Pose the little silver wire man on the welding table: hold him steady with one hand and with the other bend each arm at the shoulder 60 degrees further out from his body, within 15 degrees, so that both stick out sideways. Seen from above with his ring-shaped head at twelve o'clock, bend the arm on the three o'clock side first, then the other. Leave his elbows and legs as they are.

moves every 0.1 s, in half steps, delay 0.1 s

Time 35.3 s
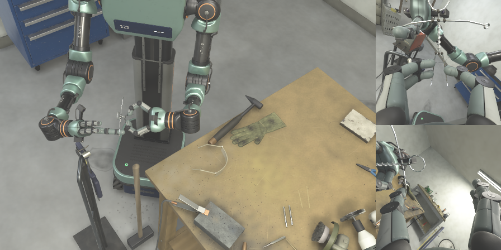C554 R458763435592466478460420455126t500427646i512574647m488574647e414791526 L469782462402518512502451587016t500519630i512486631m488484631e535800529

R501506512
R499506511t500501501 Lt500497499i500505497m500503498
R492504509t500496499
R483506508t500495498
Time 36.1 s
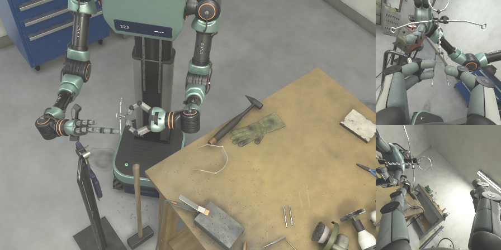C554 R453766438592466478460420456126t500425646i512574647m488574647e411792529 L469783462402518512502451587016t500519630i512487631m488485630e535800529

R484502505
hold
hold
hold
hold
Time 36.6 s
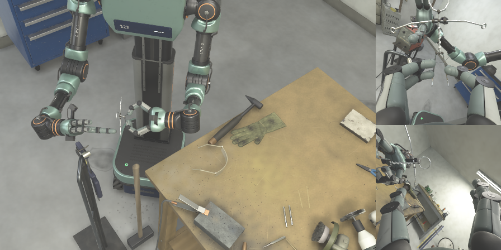C554 R450767438592466478460420456126t500425646i512574647m488574647e408792530 L469783462402518512502451587016t500519630i512487631m488485630e535800529

R474492505 L506506501503498498500
R446488509 L509514498505496494500
R433484511 L514520495510494490500
R434484513 L517524492513492487500
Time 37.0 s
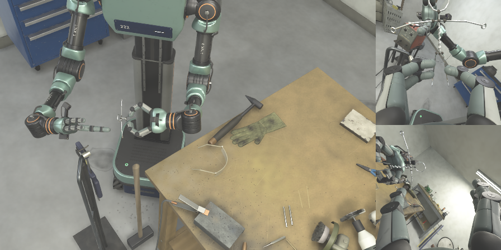C554 R442766439592466478460420456126t500425646i512574647m488574647e404792530 L470785461403520511499448586016t500519630i512487631m488485630e536800530

R440486511 L524530492515490483500
R452488509 L528534491517488482500
R472492506 L534538489519486478500
L539540488520484477500
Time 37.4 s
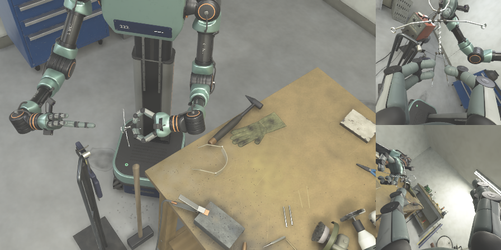C554 R430763441592466478460420456126t500425646i512574647m488574647e395789531 L475792459405531506485439578016t500519630i512487631m488485630e540800530

L543536487522482476500
L545532486523480477500
L546526487520480477500
L547520489520480477500
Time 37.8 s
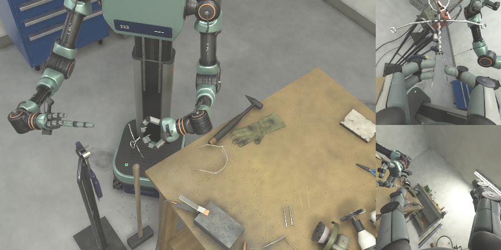C554 R430763441592466478460420456126t500425646i512574647m488574647e394789531 L484800455412547500464432564016t500519630i512487631m488485630e546800530

L550514489520478477500
L553508490520478477500
L554504491519478478500
L555502490519476478500t500496497i500504498m500502500
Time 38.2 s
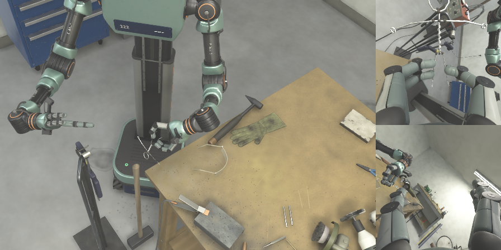C554 R430763441592466478460420456126t500425646i512574647m488574647e394789531 L496804452422562495443432546016t500519630i512487631m488485630e553798528

L558502491517476477500
L558500491516476478500
L561500491516474478500
L564502494514472479500
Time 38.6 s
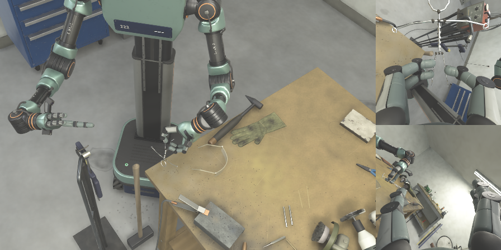C554 R430763441592466478460420456126t500425646i512574647m488574647e394789531 L509805449434575490426438525016t500519630i512487631m488485631e560795526

L564504494513472480500
L566506494514472479500
L568506496513472477500
L569508495511472479500
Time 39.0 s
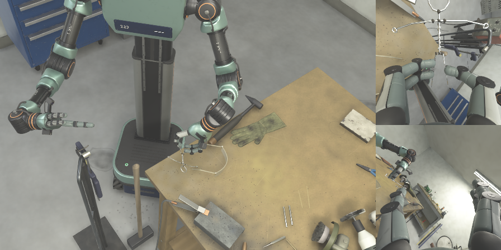C554 R430763441592466478460420456126t500425646i512574647m488574647e394789531 L523807447449585486414449502016t500519630i512487631m488485631e567792525

L569512498510472480500
L572516498509470478500
L572522498507470480500
L572530498507470480500
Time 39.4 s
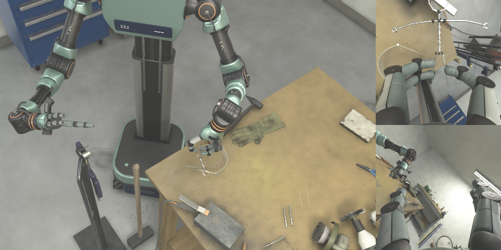C554 R430763441592466478460420456126t500425646i512574647m488574647e394789531 L539810446467593483409464479016t500519629i512487631m488485631e574789526

L573536500504470479500
L574542498503468478500
L574548501501468479500
L576556500501468479500
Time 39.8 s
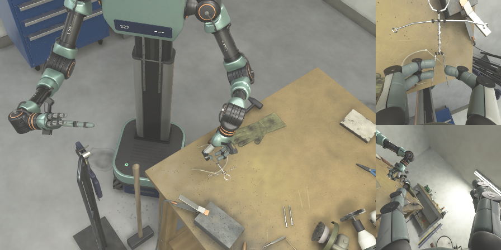C554 R430763441592466478460420456126t500425646i512574647m488574647e394789531 L553817445483597481411476460016t500519629i512487631m488485631e579788529

L576564500503470480500
L572570498505474484500
L558576493511482489500
L539578488515492493500
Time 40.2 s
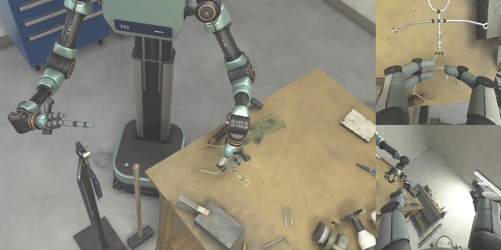C554 R430763441592466478460420456126t500425646i512574647m488574647e394789531 L571833444501599483421491440016t500519629i512487631m488485631e580788533

L523570487517498499500
R497498502 L511554491514502502500
L504542495511504501500
L500532500508504501500
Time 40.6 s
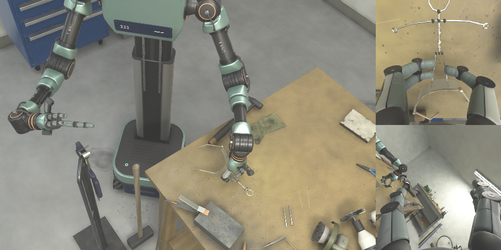C554 R430763440592466478460420456126t500425646i512574647m488574647e394789531 L576848442502600495422498438016t500519629i512487631m488485631e574789525

L500522503507502502500
L498514501504502502500
L498508501
hold
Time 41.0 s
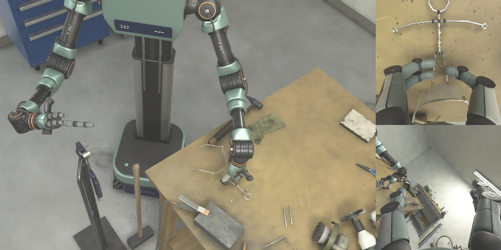C554 R430763441592466478460420456126t500425646i512574647m488574647e394789531 L576853442500600500420500440016t500519629i512487631m488485630e570789521

hold
Lt500497499i500503498
Lt500499500i500501499m500501500
Lt500501500i500499500m500499500
Lt500502500i500498500m500498500
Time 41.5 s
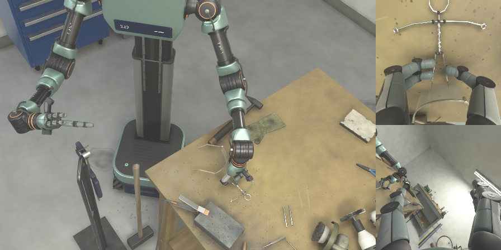C554 R430763441592466478460420456126t500425646i512574647m488574647e394789531 L576853442500600500420500440017t500519630i512487632m488485630e570789521

Lt500504500i500496500m500496500
Lt500505500i500495500m500495500
Lt500511501i500485499m500488500
Lt500511501i500484500m500486501
Li500487500
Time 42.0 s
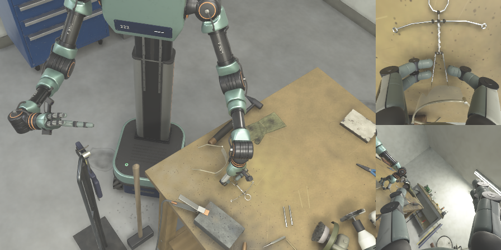C554 R430763441592466478460420456126t500425646i512574647m488574647e394789531 L576853442500600500420500440029t500526630i512480631m488479630e570789521

hold
hold
hold
hold
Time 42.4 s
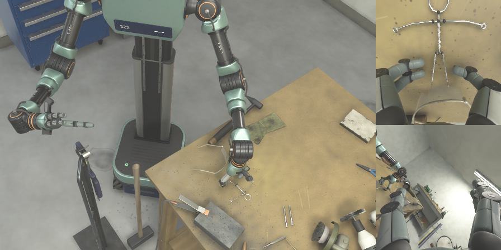C554 R430763441592466478460420456126t500425646i512574647m488574647e394789531 L576853442500600500420500440049t500534631i512467631m488468631e570789521

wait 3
L500494503
L500484503497498500500
L498470504492498499500
L498458507486498495500
L497450512484496495500
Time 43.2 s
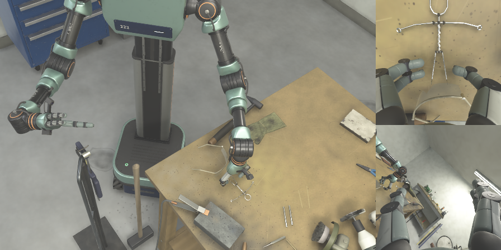C554 R430763441592466478460420456126t500425646i512574647m488574647e394789531 L576850442501600497421499439049t500534631i512467631m488468631e572789523

L493444518480496493500
L490442520475496494500
L487442523472496494500
L488442524474496492500
